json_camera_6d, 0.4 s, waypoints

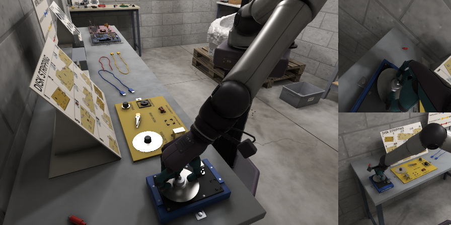R 23 174 486, -2 83 56, -93 19 -31, 26, tips 16 19 106, 16 75 107, 6 43 74, -10 40 66, -21 39 60. Base. Camera 451, 2 -83 -56
{"arm": {"position": [0.023, 0.174, 0.486], "rotation": [0.369, 0.529, -0.765, -0.929, 0.194, -0.314], "gripper": 0.026, "thumb": [0.016, 0.019, 0.106], "index": [0.016, 0.075, 0.107], "middle": [0.006, 0.043, 0.074], "ring": [-0.010, 0.040, 0.066], "little": [-0.021, 0.039, 0.060]}, "base": [0.000, 0.000, 0.000]}

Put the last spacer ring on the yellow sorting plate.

{"arm": {"position": [0.023, 0.176, 0.487], "rotation": [0.368, 0.527, -0.766, -0.930, 0.194, -0.314], "gripper": 0.018, "thumb": [0.016, 0.024, 0.106], "index": [0.016, 0.070, 0.107], "middle": [0.006, 0.044, 0.074], "ring": [-0.010, 0.040, 0.067], "little": [-0.021, 0.039, 0.060]}, "base": [0.000, 0.000, 0.000]}
